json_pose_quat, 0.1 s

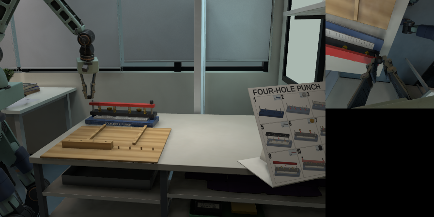R 418 141 151, -8 25 -97, -96 -29 0, 17. Base. Camera 684 -1317 439, 6 97 -25, 100 -7 -2
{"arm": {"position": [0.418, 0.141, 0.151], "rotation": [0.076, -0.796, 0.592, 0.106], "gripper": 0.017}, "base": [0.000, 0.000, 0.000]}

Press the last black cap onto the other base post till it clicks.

{"arm": {"position": [0.426, 0.169, 0.151], "rotation": [0.079, -0.795, 0.592, 0.106], "gripper": 0.000}}
